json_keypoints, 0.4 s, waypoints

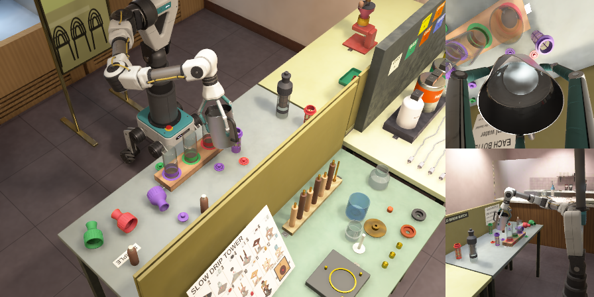R 725 -284 201, 34 -7 -94, 77 59 24, 96, tips 0 -53 199, 47 27 199, -47 29 200. Base. Camera 1649 -1283 1546, -46 50 -73, 74 67 -1
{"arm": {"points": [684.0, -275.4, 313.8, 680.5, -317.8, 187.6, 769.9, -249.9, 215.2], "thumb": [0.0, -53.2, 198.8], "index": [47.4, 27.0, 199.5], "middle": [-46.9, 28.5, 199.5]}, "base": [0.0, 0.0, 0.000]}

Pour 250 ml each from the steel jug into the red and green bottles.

{"arm": {"points": [670.4, -270.6, 296.7, 682.8, -310.6, 173.5, 757.0, -248.6, 202.0], "thumb": [0.0, -19.8, 193.8], "index": [3.5, 2.5, 189.5], "middle": [-3.7, 2.7, 189.4]}, "base": [0.1, 0.1, 0.000]}
